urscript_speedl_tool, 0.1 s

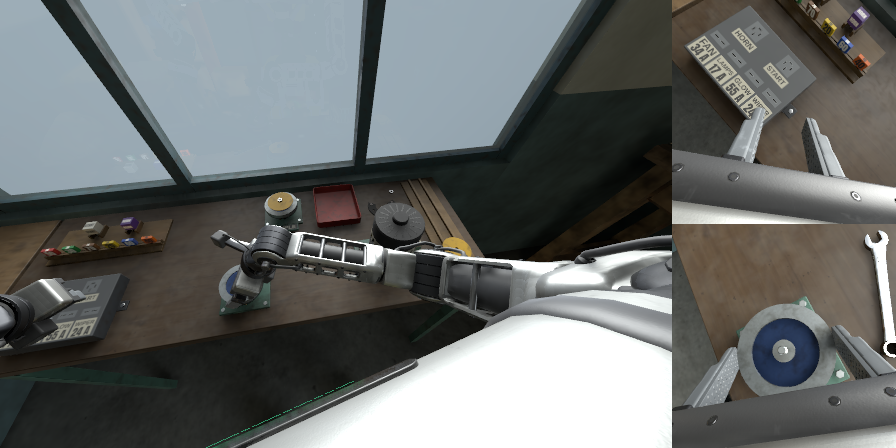R -230 509 223, -57 82 5, 9 0 100, 99. L -508 417 134, -43 81 40, 68 0 73, 42. Base. Head -20 52. Camera 1344, 0 79 62, 100 0 0

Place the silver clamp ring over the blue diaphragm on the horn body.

speedl(in_tool([-0.001, 0.001, 0.004, 0.00, 0.00, 0.00]), a=5) # right
rq_move(0) # right
speedl(in_tool([0.000, 0.000, 0.000, 0.00, 0.00, 0.00]), a=5) # left
rq_move(158) # left
set_base([0.000, 0.000, 0.00])
set_head([0.00, 0.00])
